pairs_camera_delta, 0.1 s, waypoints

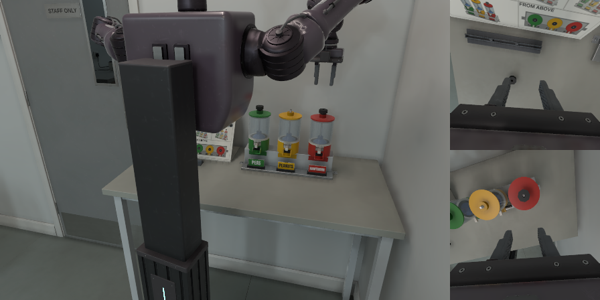R 371 -256 1163, 1 92 39, 90 16 -41, 45. L -170 -101 1339, 1 92 39, 98 7 -20, 51. Base. Camera 1491, -2 -92 -39

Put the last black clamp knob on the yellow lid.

R: position x=+0 y=+1 z=+1 rotation rx=-0.1 ry=+0.1 rz=-0.1 | L: position x=-20 y=+49 z=-10 rotation rx=+0.1 ry=-3.0 rz=-1.2 | base forward=+0 left=+0 turn_left=+0.0
